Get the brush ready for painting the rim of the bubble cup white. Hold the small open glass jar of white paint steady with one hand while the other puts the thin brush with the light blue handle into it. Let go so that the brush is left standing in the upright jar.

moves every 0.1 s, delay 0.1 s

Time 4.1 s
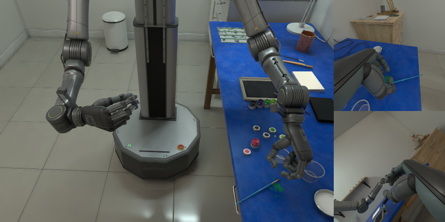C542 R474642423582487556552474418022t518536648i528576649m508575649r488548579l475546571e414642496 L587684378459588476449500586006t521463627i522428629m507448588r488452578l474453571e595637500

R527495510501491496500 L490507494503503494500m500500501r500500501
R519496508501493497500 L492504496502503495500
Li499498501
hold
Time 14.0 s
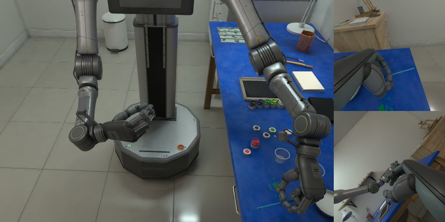C542 R482657427574482564559473424022t518536648i528576649m508575649r488548579l474546571e420657493 L585686355458590488472499596000t521456628i523438630m508448580r488451572l474452565e591633471

L470474522498506517500
L465476526497508520500
L462477530497509522500t501497499
L460477533498509523500r500500499
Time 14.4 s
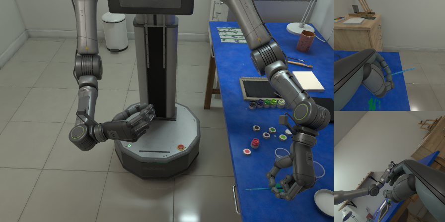C542 R482657427574482564559473424022t518536648i528576649m508575649r488548579l474546571e420657493 L574678362441580489478497598000t521455628i523438630m508448580r488451572l474452565e596637478

L459478537498510523500t501496498i500503498m500500499l501500499
R500498501 L458478539498510523500i501504498m500499498r500499498l500499498
R505496498 L458479540498510523500r500499498
R511492493500501500500 L457480541498509523500m500500498r500499498
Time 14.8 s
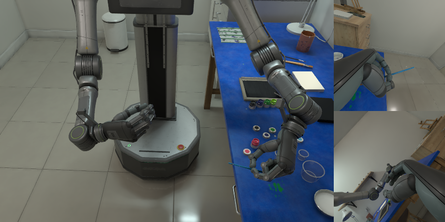C542 R482657427574482564559473424022t518536648i528576649m508575649r488548579l474546571e420657493 L560670374422563495490496599000t521455628i523438630m508447578r488450570l474451563e599643487

R518487488 L457481542498509523500l501500499
R524484484499501501500 L458481543498508524500
R527482482499501501500 L458481544499507524500
R529481481499502501500 L459482544499506524500
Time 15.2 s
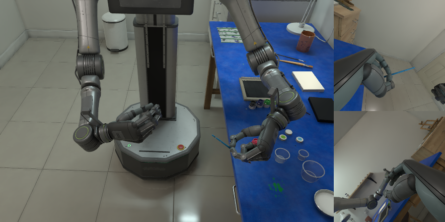C542 R489653422575482564559473424022t518536648i528576649m508575649r488548579l474546571e423655489 L546663388409541502500497600000t521455628i523438630m508447577r488450569l474451562e599651497

R529480481 L462483542499505523500
R530480481500502501500 L465484540499505522500
R529481481 L469485536499504520500
R529482482500502501500 L472487532500502518500
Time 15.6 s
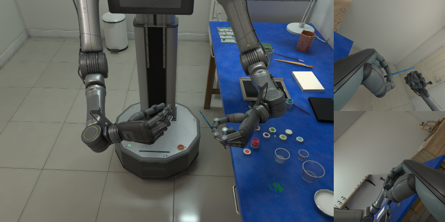C542 R499647415576483563558473423022t518536648i528576649m508575649r488548579l474546571e428649483 L533656402402516507507498600000t521455628i523438630m508447577r488450569l474451562e594659508

R528485486 L477488528500501516500
R525488490 L480489525500501514500
R522493494 L484490521500501512500i500503499
R518496498 L487491516500500509500t501497499
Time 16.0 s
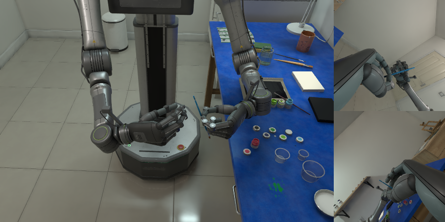C542 R509642410577484562557473422022t518536648i528576649m508575649r488548579l474546571e434642476 L526652411400498508508500600000t521455628i523438630m508447577r488450569l474451562e589665517

R511498500 L491494511500500506500i500502499m500500502r500501501l500501501
Lm500500503r500501502l500501502
Lr500501502
Lm500500502r500500502l501500502
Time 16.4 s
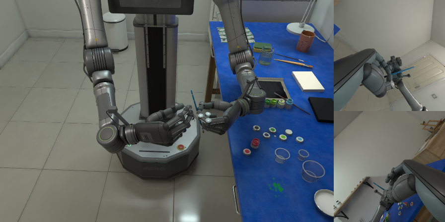C542 R513642409577484562557473422022t518536648i528576649m508575649r488548579l474546571e437639474 L523650414401492508508500600000t521455628i522438630m508448579r488451570l474452564e585667521

R499498502
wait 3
L499499501
hold
L499500501
hold
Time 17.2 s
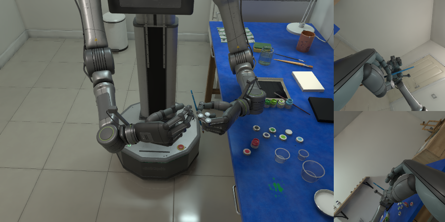C542 R513642409577484561556473422022t518536648i528576649m508575649r488548579l474546571e437639475 L523650414401491508508500600000t521455628i522438630m508448580r488451572l475452565e585667521

hold
hold
R505496507501500502500
R510495511502500503500
R515494514502500503500
